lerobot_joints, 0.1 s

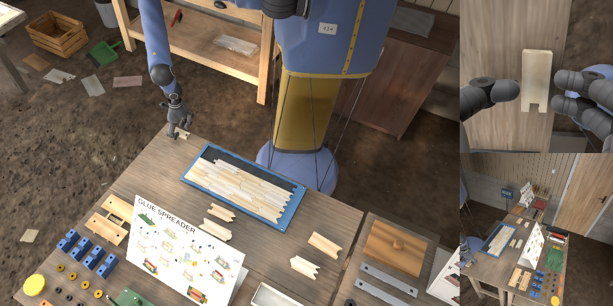R joints 92 110 -121 126 -66 -17 -51, 280 -655 26, 0 0 -100, -89 46 0, 35, tips 0 -29 159, 15 28 160, -15 28 160. Torso joints 779. Base. Camera 1330 -368 1326, -58 -3 -81, -4 100 -1
{"j1.pos": 91.7, "j2.pos": 109.9, "j3.pos": -120.7, "j4.pos": 125.7, "j5.pos": -65.9, "j6.pos": -17.3, "j7.pos": -50.6, "grip.pos": 23, "thumb_x.pos": 0.0, "thumb_y.pos": -29.3, "thumb_z.pos": 158.7, "index_x.pos": 15.2, "index_y.pos": 27.7, "index_z.pos": 160.2, "middle_x.pos": -15.2, "middle_y.pos": 27.7, "middle_z.pos": 160.2, "t1.pos": 779.0, "forward.pos": 0.0, "left.pos": 0.0, "turn_left.pos": 0.0}

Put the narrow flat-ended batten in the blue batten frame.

{"j1.pos": 91.4, "j2.pos": 109.6, "j3.pos": -121.5, "j4.pos": 125.3, "j5.pos": -64.7, "j6.pos": -17.7, "j7.pos": -50.9, "grip.pos": 23, "thumb_x.pos": 0.0, "thumb_y.pos": -29.2, "thumb_z.pos": 158.7, "index_x.pos": 15.2, "index_y.pos": 27.8, "index_z.pos": 160.1, "middle_x.pos": -15.2, "middle_y.pos": 27.8, "middle_z.pos": 160.2, "t1.pos": 779.0, "forward.pos": 0.0, "left.pos": 0.0, "turn_left.pos": 0.0}
